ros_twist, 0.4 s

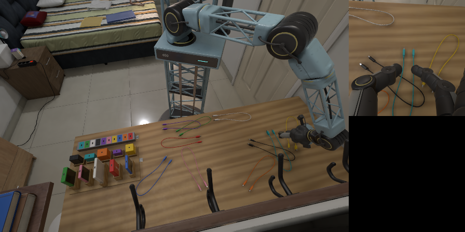R 258 685 148, -51 -22 -83, -44 90 3, 18, tips 0 -22 176, 30 122 159, 0 19 178, -30 122 159. Camera 904 253 1016, -54 -21 -81, -31 95 -4

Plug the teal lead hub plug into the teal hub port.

twist: {linear: {x: -0.036, y: -0.022, z: -0.031}, angular: {x: 0.00, y: 0.00, z: 0.00}}
gripper: {position: 0.018}
thumb: {thumb_x: 0.000, thumb_y: 0.000, thumb_z: 0.000}
index: {index_x: 0.000, index_y: 0.000, index_z: 0.000}
middle: {middle_x: 0.000, middle_y: 0.000, middle_z: 0.000}
ring: {ring_x: 0.000, ring_y: 0.000, ring_z: 0.000}
